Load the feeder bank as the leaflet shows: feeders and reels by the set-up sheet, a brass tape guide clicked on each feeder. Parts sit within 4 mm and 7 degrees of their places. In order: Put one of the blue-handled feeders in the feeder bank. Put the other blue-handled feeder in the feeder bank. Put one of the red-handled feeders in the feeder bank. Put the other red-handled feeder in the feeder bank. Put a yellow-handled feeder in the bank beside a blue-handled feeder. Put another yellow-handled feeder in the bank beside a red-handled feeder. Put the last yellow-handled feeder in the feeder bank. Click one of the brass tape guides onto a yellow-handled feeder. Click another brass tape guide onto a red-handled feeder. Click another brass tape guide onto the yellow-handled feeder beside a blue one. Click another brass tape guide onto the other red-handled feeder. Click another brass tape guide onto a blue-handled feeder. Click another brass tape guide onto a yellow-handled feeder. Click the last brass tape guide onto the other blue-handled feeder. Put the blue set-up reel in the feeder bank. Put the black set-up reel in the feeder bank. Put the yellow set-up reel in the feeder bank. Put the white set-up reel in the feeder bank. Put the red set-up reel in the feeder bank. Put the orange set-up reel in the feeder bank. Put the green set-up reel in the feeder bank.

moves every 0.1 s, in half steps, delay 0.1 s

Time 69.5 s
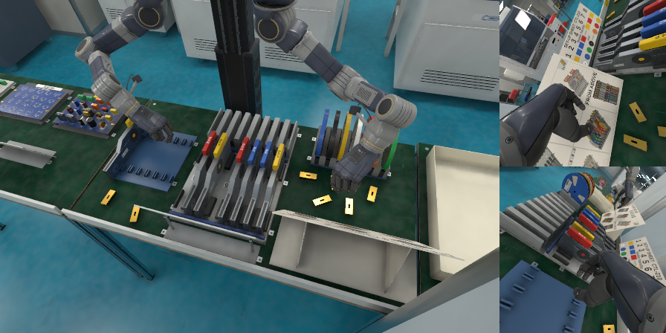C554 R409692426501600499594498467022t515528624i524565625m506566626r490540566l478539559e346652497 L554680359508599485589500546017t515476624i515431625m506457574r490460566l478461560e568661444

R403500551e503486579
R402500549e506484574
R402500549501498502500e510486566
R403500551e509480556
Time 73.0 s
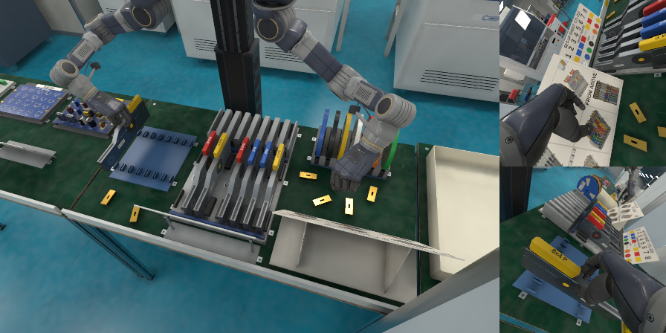C554 R372690445500600500595500469013t515533624i523561625m506561625r490541557l478541552e348645525 L554680359508599485589500546017t515476624i515431625m506457574r490460566l478461560e568661444

R597496447t502523491r500502499e485512431
R597498449e487512424
R597498449e491510415
R597496449e495508409
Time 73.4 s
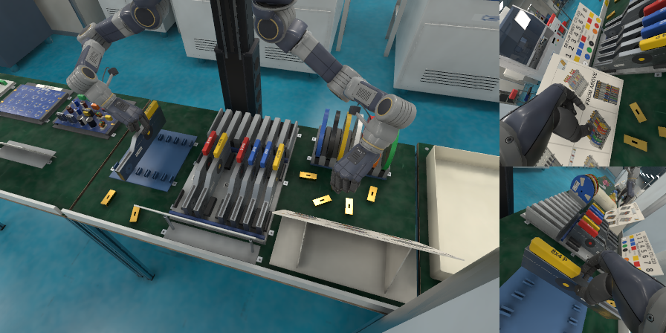C554 R392690433500600501595500469013t515533624i523561625m506561625r490543556l478542551e345647510 L554680359508599485589500546017t515476624i515431625m506457574r490460566l478461560e568661444

R595496450e502508403
R595496448e509506399
R594496446e518504394
R595496448e526502396
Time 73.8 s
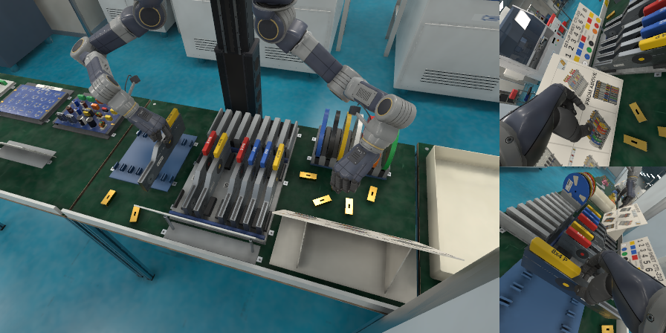C554 R413691421500600501595500469013t515533624i523561625m506561625r490543555l478542551e345649489 L554680359508599485589500546017t515476624i515431625m506457574r490460566l478461560e568661444

R588500452e531502405
R575506458e534504420
R549522475t501522491e528510454
R522532489e518516484
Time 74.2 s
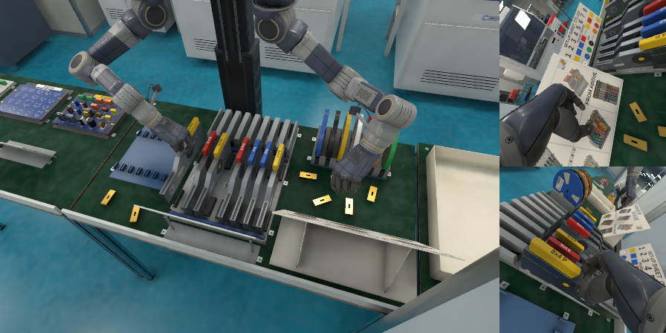C554 R433693410500600501595500469013t515533624i523561625m506561625r490543555l478542551e352650469 L555680359508599485589500546017t515476624i515431625m506457574r490460566l478461560e568661444

R504522499e508512500
R498504501e502504501
Re500498500
hold
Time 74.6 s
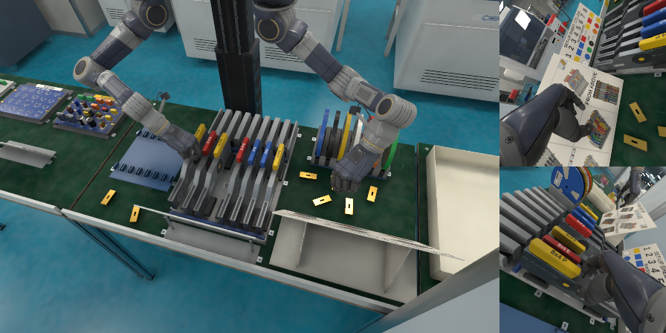C554 R436698409500600500595500469013t515533624i523561625m506561625r490543555l478542551e354652467 L554680359508599485589500546017t515476624i515431625m506457574r490460566l478461560e568661444

hold
hold
hold
R497494503498498499500
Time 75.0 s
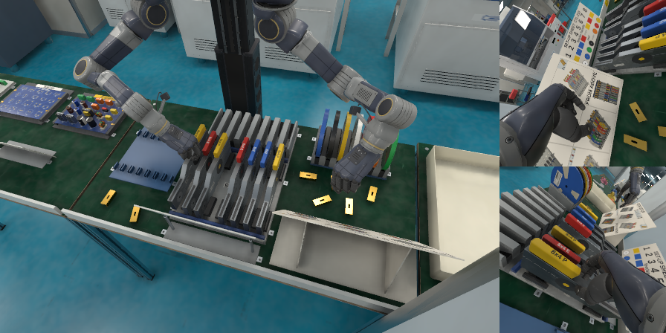C554 R436698408500600500595500469013t515533624i523561625m506561625r490543555l478542551e354652467 L555680359508599485589500546017t515476624i515431625m506457574r490460566l478461560e568661444

hold
R499496504498498499500
R499500504495498497500
R499508504
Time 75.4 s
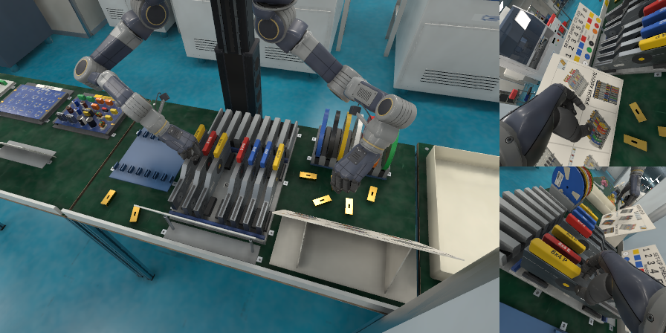C554 R436699408501600498595498470013t515533624i523561625m506561625r490543555l478542551e354653468 L554680359508599485589500546017t515476624i515431625m506457574r490460566l478461560e568661444

R499516504
R499520502
R499518502500498500500
hold
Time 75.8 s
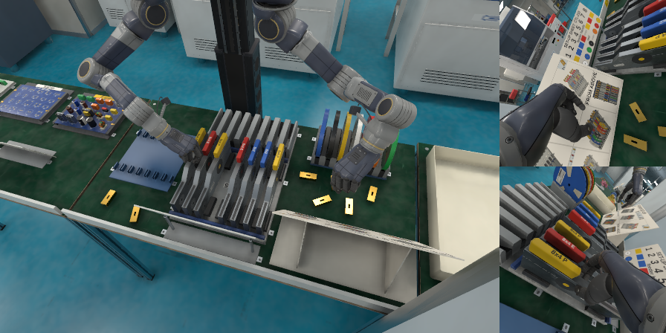C554 R436704409502600497596498471013t515533624i523561625m506561625r490543555l478542551e355656470 L554680359508599485589500546017t515476624i515431625m506457574r490460566l478461560e568661444

R501498504
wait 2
R499500502t500517494i499491497m500492497
R499496502t500506498i500497499m500497499
R499492502t500499500i500501500m500501500
R499486502t500498500i500502500m500502500
